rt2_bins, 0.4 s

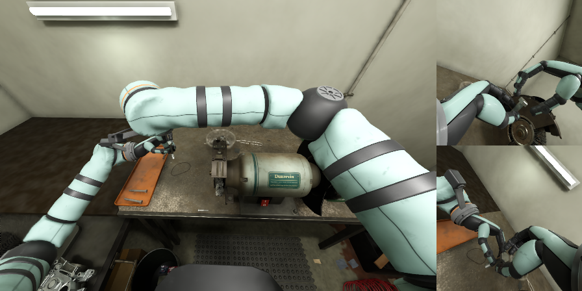R 425 168 258, 7 1 -100, 96 27 7, 28, tips 13 19 105, 18 59 105, 3 59 106. L 431 170 224, -42 -91 2, -91 42 -4, 5, tips 13 -30 104, 18 -47 105, 3 -47 104. Base. Head 2 40. Camera 103 5 550, 73 2 -68, 3 -100 0

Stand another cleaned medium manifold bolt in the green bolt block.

0 128 128 126 128 128 128 166 128 128 128 128 128 128 128 128 128 128 128 128 128 128 128 255 128 128 128 128 128 128 128 128 128 128 128 128 128 128
